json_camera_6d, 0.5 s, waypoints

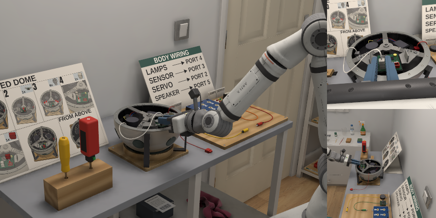R 3 33 1590, -67 -4 74, 72 -25 65, 15. Base. Camera 795, 3 -92 -38
{"arm": {"position": [0.003, 0.033, 1.590], "rotation": [-0.158, -0.969, -0.191, 0.722, -0.245, 0.647], "gripper": 0.015}, "base": [0.000, 0.000, 0.000]}

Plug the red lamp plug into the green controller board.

{"arm": {"position": [0.007, 0.023, 1.582], "rotation": [-0.162, -0.968, -0.191, 0.723, -0.248, 0.645], "gripper": 0.017}, "base": [0.000, 0.000, 0.000]}
